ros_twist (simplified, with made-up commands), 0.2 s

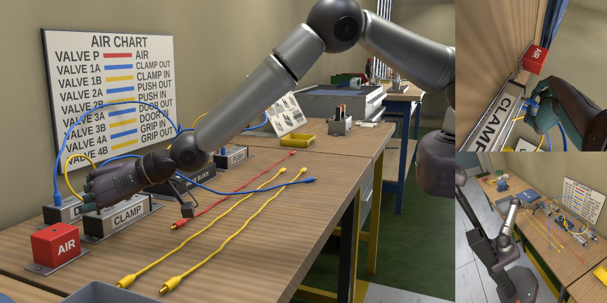R 739 403 68, 87 -22 -43, 21 98 -7, 2, tips 18 34 106, 19 58 108, 7 45 62, -10 43 56, -22 42 51. Base. Camera 126 967 366, 45 -86 -24, -89 -46 -2

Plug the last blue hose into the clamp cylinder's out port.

twist: {linear: {x: -0.002, y: -0.004, z: 0.012}, angular: {x: 0.00, y: 0.00, z: 0.00}}
gripper: {position: 0.000}
thumb: {thumb_x: 0.000, thumb_y: 0.020, thumb_z: -0.015}
index: {index_x: 0.001, index_y: -0.018, index_z: -0.014}
middle: {middle_x: 0.000, middle_y: 0.000, middle_z: 0.000}
ring: {ring_x: 0.000, ring_y: 0.000, ring_z: 0.000}
little: {little_x: 0.000, little_y: 0.000, little_z: 0.000}
cmd_vel: {linear: {x: 0.000, y: 0.000}, angular: {z: 0.00}}
